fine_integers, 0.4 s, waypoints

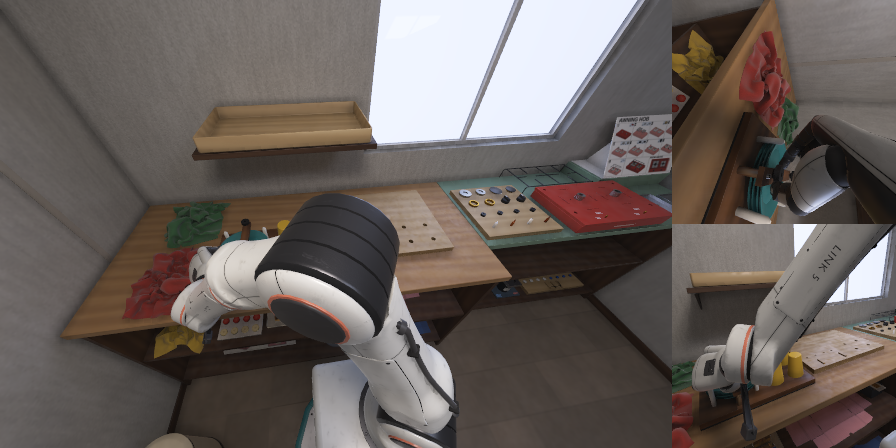R 498 424 963, 68 -36 -64, 49 87 2, 12, tips 21 44 176, 22 90 178, 9 64 89, -15 61 79, -31 59 72. Base. Head -8 45. Camera 21 147 1590, 70 -10 -70, -14 -99 0
49795,42394,96301,5836,21988,-2444,1184,2051,4374,17625,2160,8959,17755,947,6416,8878,-1452,6072,7942,-3103,5898,7246,0,0,0,-1414,7796

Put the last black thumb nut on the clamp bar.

49299,41994,96460,5783,22021,-2561,0,2271,6765,16913,2502,6728,16995,941,6420,8872,-1404,6047,7929,-3038,5891,7260,4,2,-1,-1417,7794
